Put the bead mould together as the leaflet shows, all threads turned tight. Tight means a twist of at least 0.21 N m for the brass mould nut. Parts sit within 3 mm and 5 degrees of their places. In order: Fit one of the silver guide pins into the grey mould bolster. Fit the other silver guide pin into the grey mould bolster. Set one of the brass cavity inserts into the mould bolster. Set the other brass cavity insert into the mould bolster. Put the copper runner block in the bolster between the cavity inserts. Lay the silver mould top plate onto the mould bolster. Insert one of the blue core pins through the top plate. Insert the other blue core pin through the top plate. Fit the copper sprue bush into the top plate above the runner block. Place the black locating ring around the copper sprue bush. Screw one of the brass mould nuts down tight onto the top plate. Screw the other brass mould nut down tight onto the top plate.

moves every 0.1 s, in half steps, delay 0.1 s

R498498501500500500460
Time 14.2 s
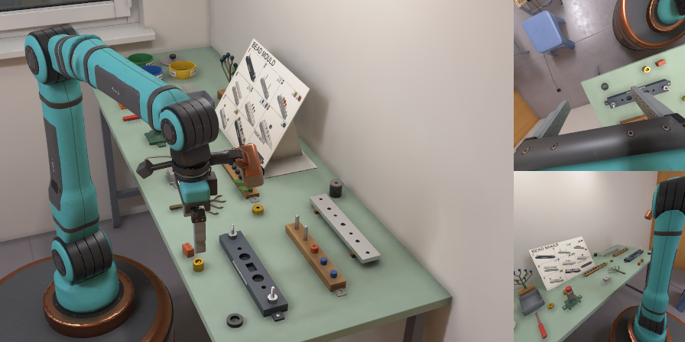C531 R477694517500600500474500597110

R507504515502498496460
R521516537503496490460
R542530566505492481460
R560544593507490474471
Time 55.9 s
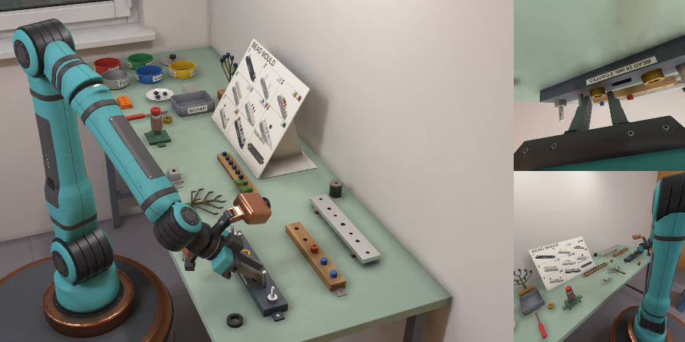C531 R511749555578562510487500599029

R440428540500484500500
R415442554500476500500
R395468567500470500500
R385490574500468500519
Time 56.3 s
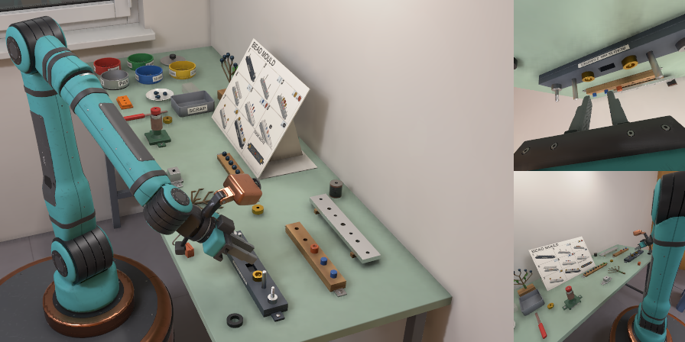C531 R502738560577562516479500598029

R379506579498466501500
R378512580500466503500
R379516579500466503500
R381516575501466502500
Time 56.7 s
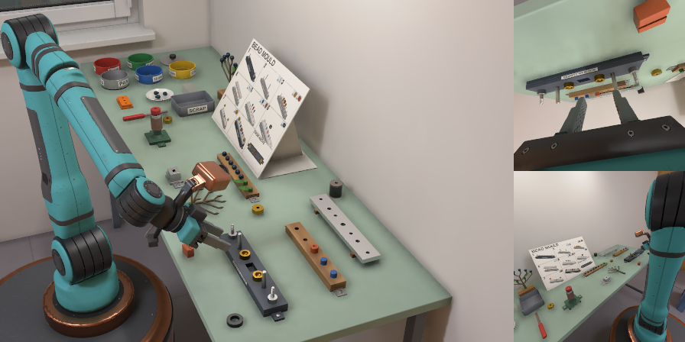C531 R484739572573562529463501593048

R395516567501470502500
R413514555501476502500
R441510536501484502500
R468506520
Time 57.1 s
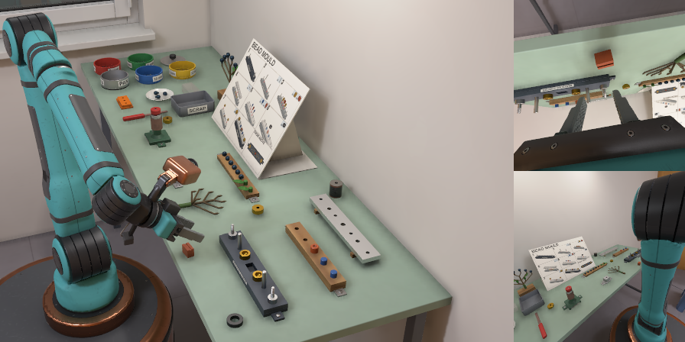C531 R469741582568562539450501587048

hold
hold
hold
hold
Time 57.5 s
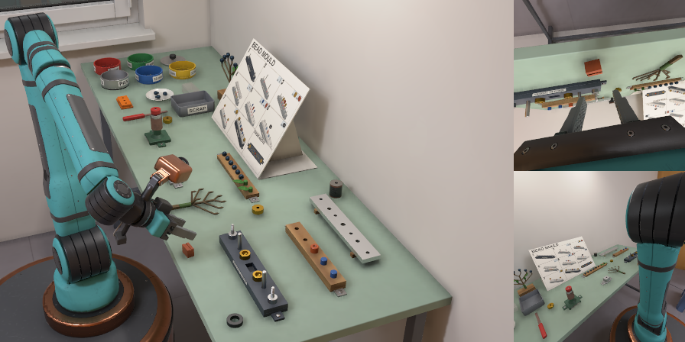C531 R467742583566563541447500585048

R497514500
R497532500
R497548500
R499556498
R499556498
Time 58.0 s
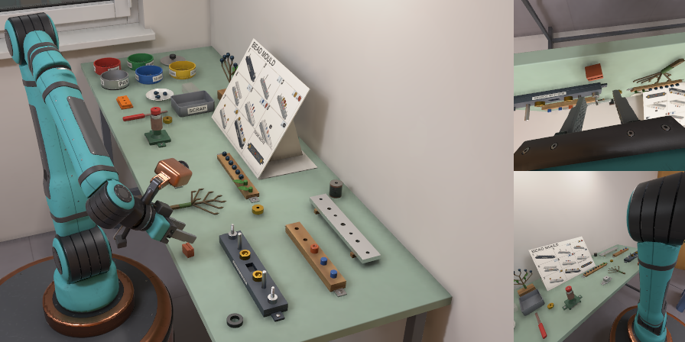C531 R466746583566562541447500585048

R499548498
R497534500
hold
hold
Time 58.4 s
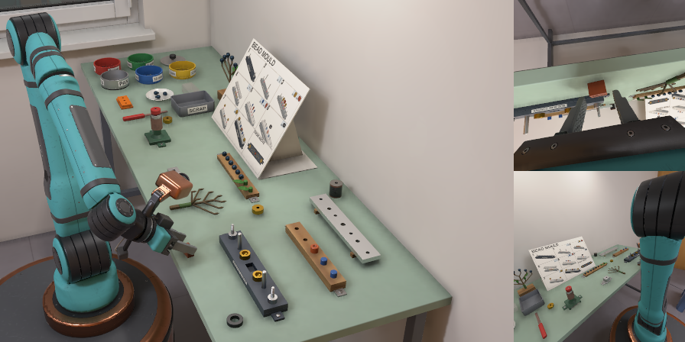C531 R466754583566562541447500585048

hold
hold
R498498501500500500460
R498498501500500500460
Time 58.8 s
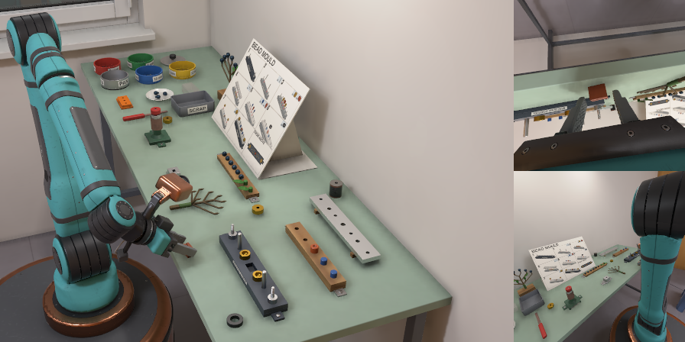C531 R466754583566563541447500585047

R498498501500500500460
R500498500500500500471
R500494500
R506478495
R515458490500502500500
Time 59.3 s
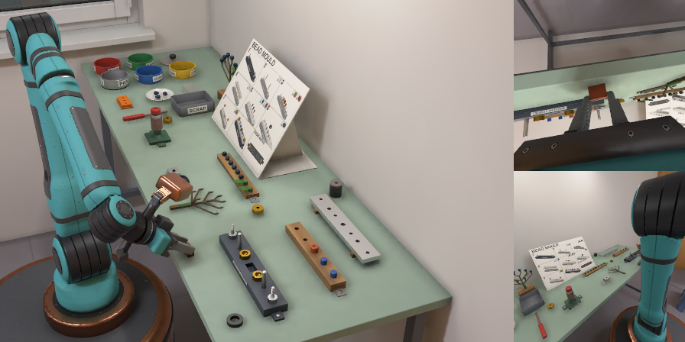C531 R467754583566563541447500585029

R543444477500506500500
R573440463499510498500
R600448450499512498500
R618458443500514497500
